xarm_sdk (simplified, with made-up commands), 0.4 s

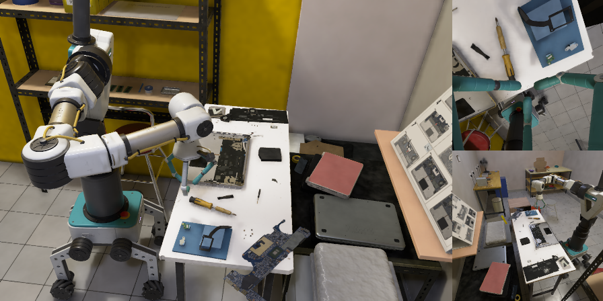R 397 -374 840, 0 2 -100, -91 -41 -1, 24, tips 0 -18 168, 16 9 167, -16 9 167. Camera 465 -1292 1668, 4 81 -59, 100 -2 4
arm.set_servo_cartesian([397.5, -374.1, 840.3, -179.4, 0.9, -65.9])
arm.set_gripper_position(117)
arm.move_thumb(0.0, -18.4, 167.6)
arm.move_index(16.1, 9.0, 167.1)
arm.move_middle(-16.0, 9.1, 167.1)

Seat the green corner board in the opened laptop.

arm.set_servo_cartesian([394.5, -413.1, 802.7, -179.3, 0.6, -44.9])
arm.set_gripper_position(119)
arm.move_thumb(0.0, -18.4, 167.7)
arm.move_index(15.7, 9.0, 166.7)
arm.move_middle(-15.7, 9.0, 166.7)
